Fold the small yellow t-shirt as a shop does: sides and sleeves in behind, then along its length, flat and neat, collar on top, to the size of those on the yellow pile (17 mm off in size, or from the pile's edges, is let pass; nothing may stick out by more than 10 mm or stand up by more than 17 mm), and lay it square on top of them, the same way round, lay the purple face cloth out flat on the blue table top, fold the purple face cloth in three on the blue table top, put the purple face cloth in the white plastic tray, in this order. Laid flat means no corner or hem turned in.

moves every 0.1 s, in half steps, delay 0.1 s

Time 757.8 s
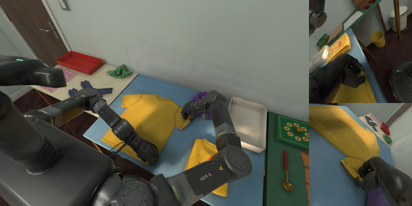C547 R542676378500600500411500546011t515532624i521558625m504558625r488558622l472560610e556623294 L484676317500600500411500546012t515467625i521439625m504441625r488441622l472441610e408634384

Rt500504500i500496500m500496500r500495500l500494500 Lt500495500i500504500m500505500r500505500l500506500
R498504498t500504500i500495500m500496500r500494500l500494500 Lt500495500i500505500m500505500r500505500l500506500
Rt500504500i500495500m500496500r500494500l500494500 L496506500t500495500i500505500m500505500r500506500l500506500
R500506498t500505500i500495500m500495500r500494500l500495500 Lt500494500i500505500m500506500r500506500
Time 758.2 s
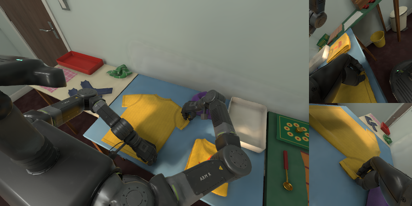C547 R541676378500600500411500546002t515536624i521553626m504553625r488551622l472552610e556623294 L484676317500600500411500546004t515464625i521443626m504446626r487448622l472448610e407634385

Rt500506500i500495499m500495500r500495500 L496504500t500498499i500506499m500506499r500506500
Rt500507500i500495499m500495500 Li500507499m500506499
Rt501510497i499494498m500498499 Li500506499
Rt503527489i498484493m500493496 Li500505499
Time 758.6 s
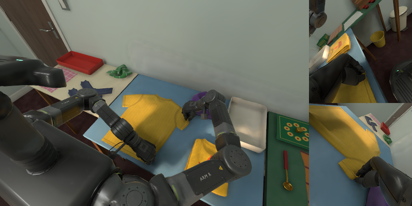C547 R541676378500600500411500546000t515537626i521551626m504550626r488547622l472549610e556623294 L484676317500600500411500546000t515464625i521449626m504451626r487453622l472450610e407634385

R500506498t505540478i497476488m501488493 Lt501489497i500504498m500503498l500501500
Rt506544474i497474486m501487493 L496506502t503473490i499512495m501507496
Rt506543475m502489494 Lt505460479i498519490m501510493
Lt506458476i497521489m502512493
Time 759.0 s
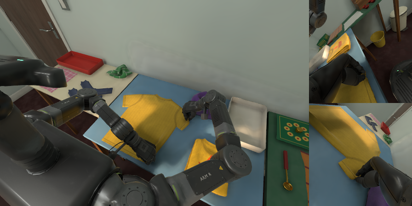C547 R541676378500600500411500546000t515539625i522551626m504549625r488547622l472549610e556623294 L484676318500600500411500546000t515462625i522450625m505451626r487453622l472451610e407634385

hold
Lm499513493
Li497522489
hold
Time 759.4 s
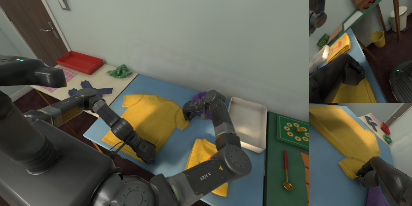C547 R541676378500600500411500546000t515539625i522551626m502548624r488547622l472549610e556623294 L484676318500600500411500546000t515461624i522449626m504452625r487453622l472451610e407634385

Li497522488
Lt506460477
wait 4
Ri496473486
hold
hold
R492484499498500498500 L494496499498500500500
R488464503498500496500 L492486501498500498500
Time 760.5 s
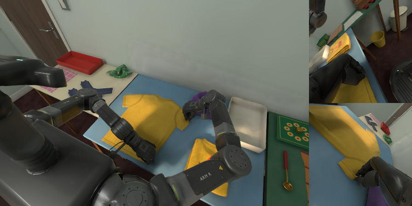C547 R541675378501600499411501546000t515539625i522551626m502548624r488547622l472549610e556623294 L484676318500600500411500546000t515461624i522449625m505452626r487453622l472451610e407634385

R483448506498500496500 L490478503498500496500
R479446508498500496500 L488476503499500494500
R477448509496500496500 L488478503497500494500
R477454511497500494500 L487480505497500494500
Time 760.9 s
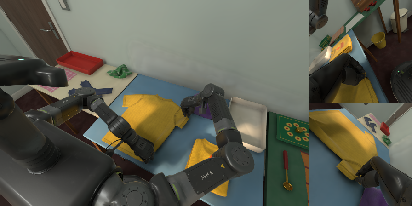C547 R538665380504600498411504546000t515539625i522551626m502548624r488547622l472549610e556619296 L482672318504600498411504546000t515461624i522449625m505452626r487453622l472451610e404633386

R472456513497500494500 L487482507497502494500
R468456514495500491500 L487482507497502494500
R464458518495500491500 L485482506495500491500
R459462519495500491500 L483484506495500491500
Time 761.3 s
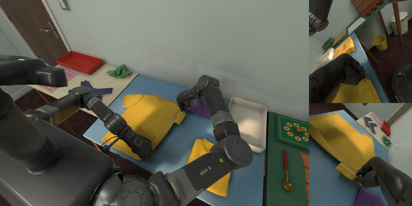C547 R533657383509599495412510546000t515539625i522551626m502548624r488547622l472549610e555614301 L480668320508600495412510546000t515461624i522449625m505452626r487453622l472451610e399632387

R457468519497500494500e486476531 L481488506495500491500
R457474521497500494500 L483492506497500494500
R457480521497500494500 L485494506497500494500
R455484521497500494500 L485494506497500494500
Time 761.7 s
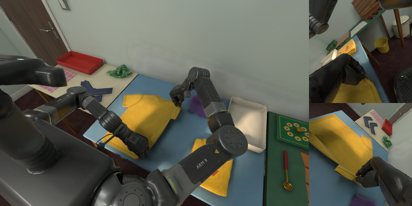C547 R524652387514599492412516545000t515539625i522551626m502548624r488547622l472549610e551610307 L477666321513599493412515546000t515461624i522449626m505452626r487453622l472451610e392633388

R455484521497500494500 L485494504497500494500
R453486523497500494500 L485494504497500494500
R451492524497500494500 L487496505
R451494522499500494500 L487498507498500496500
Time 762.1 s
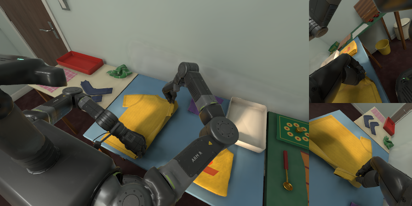C547 R516650392518598490413520545000t515539625i522551626m502548624r488547622l472549610e546608314 L475665322518598491413520546000t515460624i522449626m505452626r487453622l472451610e386633388

R468496514
R487496505 L496498500498500498500
hold
hold
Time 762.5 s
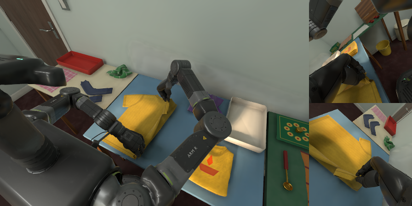C547 R512649394520598490413522545000t515539625i522551626m502548624r488547622l472549610e544608317 L474665323519598490414522545000t515460624i522448626m505452626r487453622l472451610e384633388

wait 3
R498498498
R496498500 L498498500
R483500506498500498500 L492498503500500496500
R468502514497500494500 L485500504499500494500
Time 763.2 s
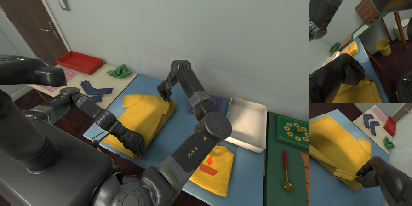C547 R511649394519598490413522545000t515539625i522551626m502548624r488547622l472549610e543608318 L474665323519598490414522545000t515460624i522448626m505452626r487453622l472451610e383633388

R459504519495500491500e468488534 L483500506497500492500
R459506519497500492500e470486531 L483500506495498493500
R464508518497502494500 L485500506495498493500
R466510516497502494500 L489502505497500492500
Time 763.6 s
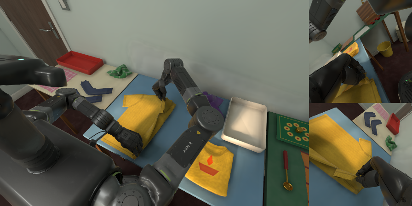C547 R504651398524596487415528544000t515539625i522551626m502548624r488547622l472549610e537606324 L471666324524596487414527544000t515460624i522448626m505452626r487453622l472451610e376634387

R468512514497500494500 L492502501497500492500
R470514515499500494500 L494502501497500494500
R470520515499500494500 L494504501496500496500
R470524513499500494500 L496506502498500496500
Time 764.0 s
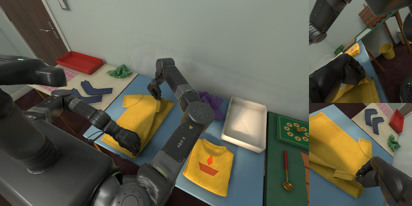C547 R498654401528595485416532544000t515539625i522551626m502548624r488547622l472549610e531606329 L469666325529595485416532544000t515460624i522448626m505452626r487453622l472451610e371635386

R473528511498500496500 L496508500498500496500
R477530511498500496500 L496510500498500496500
R479532510498500496500 L498510500496500496500
R481532508498500496500 L500510498496500496500
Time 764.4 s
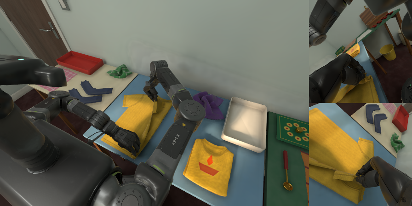C547 R493660404531593483417536543000t515539625i522551626m502548624r488547622l472549610e525608332 L469668326532594484417535543000t515460624i522448626m505452626r487453622l472451610e367636385

R483532506498500496500 L500510496498500496500
R485534504498500496500 L502510496498500496500
R490536503499500494500 L504512496499500494500
R492534503499500494500 L506512497499500494500
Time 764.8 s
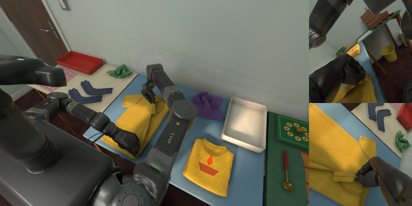C547 R489667405534592482418539543000t515539625i522551626m502548624r488547622l472549610e520611334 L469670325535592482418539542000t515460624i522448626m505451626r487453622l472451610e366638384

R496522502 L505508495
hold
R502498498500500500500
R502498496 L500498498
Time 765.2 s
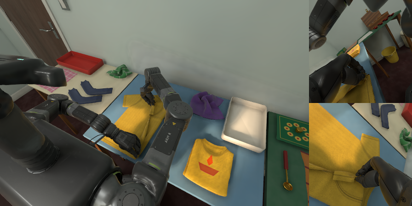C547 R489671406536591481419541543000t515539625i522551626m502548624r488547622l472549610e518613335 L470672325537591482419541542000t515460624i522448626m505451626r487453622l472451610e366639383

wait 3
L502498496
R502498496
L502498496
hold
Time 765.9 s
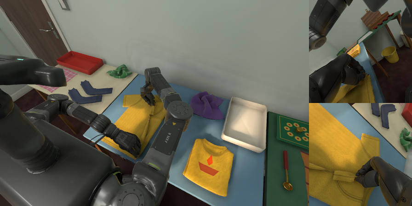C547 R489671406536591481419541543000t515539625i522551626m502548624r488547622l472549610e519613335 L470672325537591482419541542000t515460624i522448626m505451626r487453622l472451610e366639383

hold
hold
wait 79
R518470488502500504500 L505494495502500504500
R535444480503500508500e549476478 L509488493503500508500
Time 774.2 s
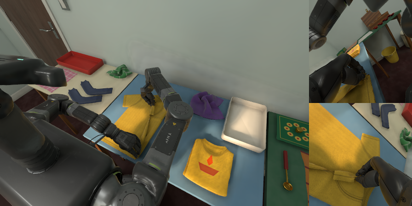C547 R489671405536591481419541542000t515540625i522551626m502548624r488547622l472549610e520613334 L470672325536591482419541542000t515460624i522448626m505451626r487453622l472451610e367639383

R547434475505500511500e560470471 L513484491505500511500
R545444473505500509500 L513484491505500511500
R545450475505500509500 L511486491505500509500
R543454475505500509500 L509488491505500509500
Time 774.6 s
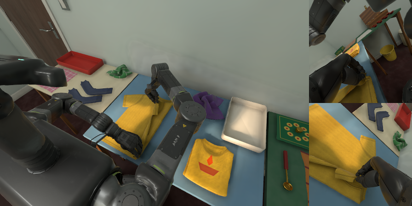C547 R498659401530594484417534544000t515540625i522551626m502548624r488547622l472549610e532608328 L472669324530594484416534543000t515460624i522448626m505451626r487453622l472451610e374638385

R545460475505500511500 L511490491505502509500
R543468473505500511500 L511492491505502511500
R545478473505500509500 L513494493505500511500
R545484475505500509500 L511496491505500509500
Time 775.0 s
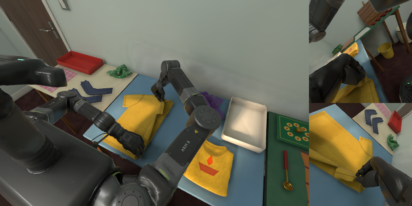C547 R506652396524596488415527545000t515540625i522551626m502548624r488547622l472549610e541607321 L474668322523596487415527545000t515460624i522448626m505451626r487453622l472451610e381637387

R545490475503500508500 L511496493505500509500
R545496475503500508500 L511498493505500509500
R545508473503500508500 L511500491503500508500
R545516473503500508500e529512461 L511502491503500506500
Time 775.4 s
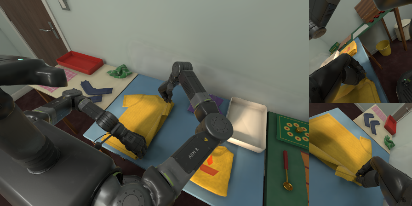C547 R515651392518598490413520545000t515540625i522551626m502548624r488547622l472549610e547610313 L476668321518598490413520545000t515460624i522448626m505451626r487453622l472451610e388636387

R547524473503500508500 L511504491505500507500
R547530473503500506500 L511504491505500507500
R547536473503500506500 L511506493505500509500
R545540473505500507500 L511506493503500508500
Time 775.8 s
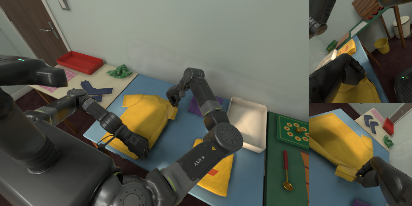C547 R525657387513599493412515546000t515540625i522551626m502548625r488547622l472549610e552613306 L479669320513599493412514546000t515460624i522448626m505451626r487453622l472451610e395636387

R543540475505500509500 L513508491503500506500
R543542475503500508500 L513510491505500507500
R541540477503500508500 L513510491505500509500
R539540476505500509500 L513512491505500509500
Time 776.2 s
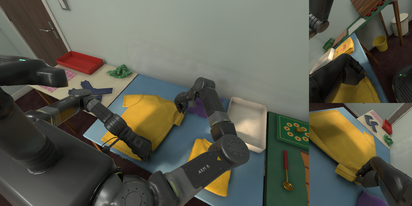C547 R534666382507600495412508546000t515540625i522552626m502548625r488547622l472549610e555619299 L481671319507600496412508546000t515460624i522448626m505451626r487453622l472451610e401635386

R539542478507500509500 L513516489505500509500
R535540480507500509500 L513518489507500509500
R520526486 L509512493505500507500e527492495
R507508495502500502500
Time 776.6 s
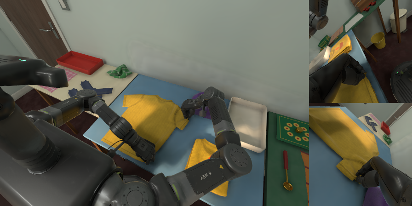C547 R542674378500600500411500546000t515540625i522552626m502548625r488547622l472549610e556623294 L484675317500600500411500546000t515460624i522448626m505451626r487453622l472451610e408635384

hold
hold
hold
R498498498
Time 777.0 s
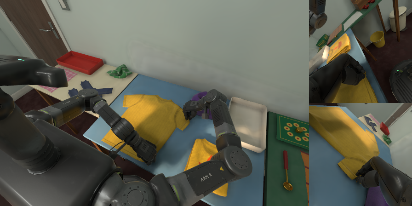C547 R542675378500600500411500546000t515540625i522552626m502548625r488547622l472549610e556623294 L484675317500600500411500546000t515460624i522448626m505451626r487453622l472451610e408634384

L498498500
hold
L496498502
hold
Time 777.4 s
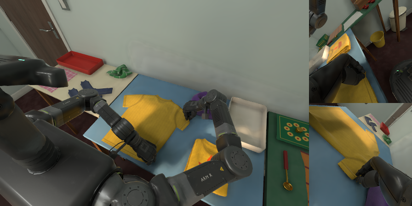C547 R542675378500600500411500546000t515540625i522552626m502548625r488547622l472549610e556623294 L484675317500600500411500546000t515460624i522449626m505451626r487453622l472451610e408634384

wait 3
R498498500
R498500500 L498500498
R498502500 L498502498
R496502500
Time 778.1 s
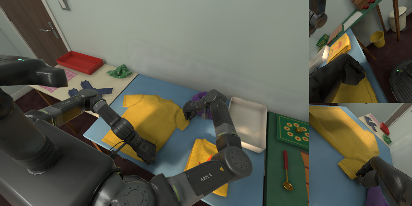C547 R542675378500600500411500546000t515540625i522552626m502548625r488547622l472549610e556624294 L484675317500600500411500547000t515460624i522449626m505451626r487453622l472451610e408635384

R496502500 L498502500
R498502500 L498502500
hold
L498502500
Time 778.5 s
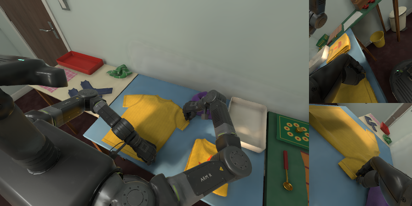C547 R542676378500600500411500546000t515540625i522552626m502548624r488547622l472549610e556624294 L484676317500600500411500547000t515460624i522449626m505451626r487453622l472451610e408635384

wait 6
R500500498t505536481i497478490m502493496r500503500l500503500 Lt504467482i497518491m500509494r500497500l500497500
R502500496t502513493i499497497m501506499r499514501l498511501 L500502498t502489494i499501497m499494498r499486501l498487501
R505500495t500488499i499515500m501521501r499526502l499522500 L502502496t500513500i499484500m500483500r499474502l498478501
R507500495t500480500i499520499r500519500l500522500 L505500495t500521501i499480500m500480500r500482500l500480500
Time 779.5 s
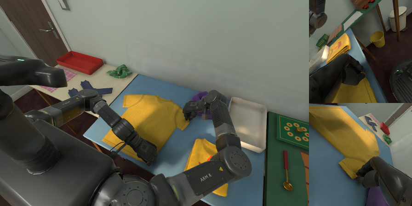C547 R542676378500600500411500546000t515541623i522556626m503555624r487560623l470560610e556624294 L485676317500600500411500547000t515459622i522444625m503445624r487440623l470439611e408635384

R507500495t500476501i499521498m502517500r501509499l501512499 L504498496t500524502i499479500m501482500r501491499
R507500495t500487501i499517498m501511500r501506498l502507499 L504500496t500519500i499484499m501483499r501494498l502493499
R505498495i500511498m501509500 L504500496t500513500i499495500m502488500
R505498495i500506500 L502500496i500502501m500498501l501497499
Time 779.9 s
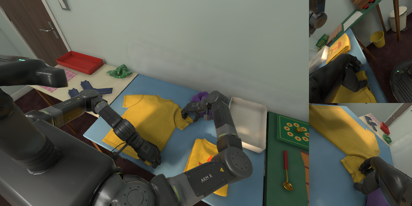C547 R544676377500600500411500546042t515519624i520578624m504574625r488573622l472575609e556624293 L486676316500600500411500547047t515484624i521422625m505422624r488427622l472426610e410635383

R505498495t500501500i501498501r500501500 L502500496t500504500m500504501
R507500495t500508499i500499501m500499500r500499500l500499500 L502500496t500501500
R507500495t501516497i500494501m500496500 L504500496t500499500
R507502495t502525494i500490500m500493499 L504500496t500496500i500501499
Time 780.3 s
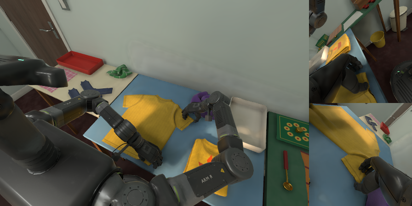C547 R546676376500600500411500546035t515526623i521578625m505575625r488573621l473575609e556624292 L487676316500600500411500546046t515488624i521427626m504426625r488426621l473424609e411635383

R507502495t502523493i500488499m500493499r500499500 L502502496t500494500
R505502495t501511497i500492499m500494499r500497500l500497500 Lt500494501
R502502496t499499501i500497499r500495500l500495500 L500500498t500494501i500499500
Rt499492504i500501501m499498501r500495500l500495500 Lt501493501
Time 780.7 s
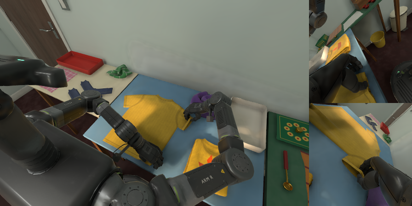C547 R547676375500600500411499546007t517545619i521568624m505567623r488570621l473572609e557624292 L488676315499600500411499546042t514484624i521427625m504426625r488426621l473424609e412635382

Rt499491504i500502501r500496500l500496500 Lt501493500
Rt499493503i500502501m500500501r500497500
Rt499495502l500498500
Rr500498500l500498500
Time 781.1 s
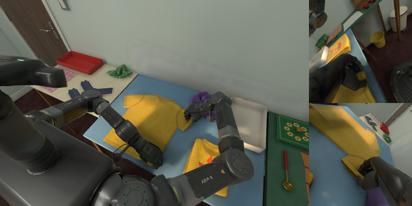C547 R547676375499600500411499546017t515536623i521569624m504566624r488566621l472568609e557624292 L488676315499600500411499547037t515479625i521427625m504426625r488426621l473424609e412635382

Rt500497501i500502501
Rt500497501m500500501
R498500500 Lt501498499
R498496500r500499500l500499500 L496496502
R498492500 L496492502t501499500
R498486500498500498500 L498488500498500498500
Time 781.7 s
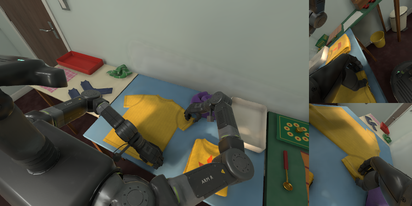C547 R547676375500600500411500546020t515533624i521570625m504566625r488564621l472566609e557624292 L488675315499600500411499546036t515477624i521427625m504426625r488426621l473424609e412635383

R498484500m500499500 L498488498t500502500
R498486498 L498488498
R500488498t500490500m500505500r500508500l500508500 L498490498
R504488496t500488500i500503500m500508500r500510500l500510500 L502490496t500501500
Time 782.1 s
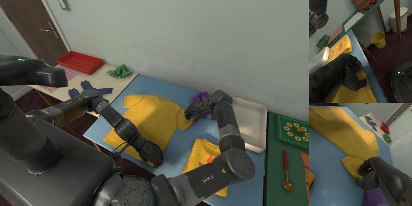C547 R548673375500600499411501546023t515531624i521570625m504567625r488565621l472567609e557623292 L488673315500600499411500546037t515479624i521427625m504426625r488426621l473424609e412634383

R507490495 L504492496
hold
hold
R498498500
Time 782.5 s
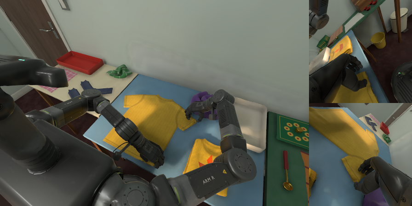C547 R549673374500600499411501546038t515521624i521573625m504574625r488574621l472575609e557622292 L489673315500600499411500547038t515479624i521427625m504426625r488426621l473424609e413634383

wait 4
R494498499
hold
hold
R498496500
hold
Rt500501500i500499500 Ll500501500
Rt500505500i500495500m500495500r500495500l500495500 Lt500496500i500504500m500505500r500505500l500506500
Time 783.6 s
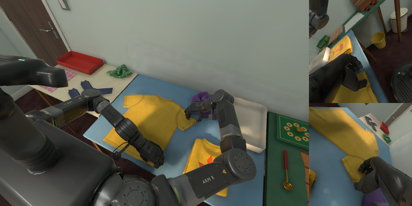C547 R548672374500600499411501546037t515521624i521573625m504574625r488574621l472575609e557622292 L489673315500600499411500547038t515479624i521427625m504426625r488426621l473424609e413634383

hold
Ri500495500m500495500r500495500l500495500 Lm500505500r500505500l500505500
Rt500499500i500499500m499500500r500497500l500497500 Lt500497500i500503500m499504500r500503500
Rt500509498i500494499m500498499 Lt500497500i500503500r500502500
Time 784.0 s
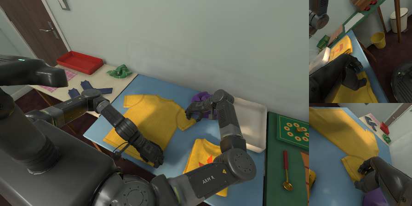C547 R548672375500600499411501546028t515525624i521568625m504568625r488568621l472570609e557622292 L489673315500600499411500547029t515475624i521431625m504432625r488432621l472431609e413634383

Rt500501500i500499500m500498500 Lt500496500i500501500m500501500
Rt500505499i500496499 Lt501485496i500507498m500504498
Rt501513497i500492498m500495499 Lt500498500i500501500m500501500
Rt500501500i500499500m500499500 Lt500491497i500505499m500503499
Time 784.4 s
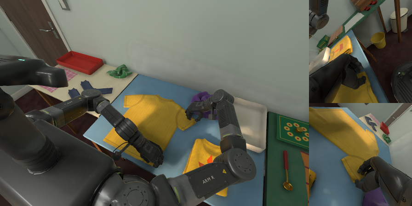C547 R548672375500600499411501546017t516532623i521562624m504566625r488567621l472569609e557622292 L489673315500600499411500547014t516465622i521436624m504436624r488433621l472431609e413634383

Rt499495502i500504501m500501500 Lt499507502i500498501m500498501
Rm500502501 Lt499506502i500498501
Rt500495501
hold
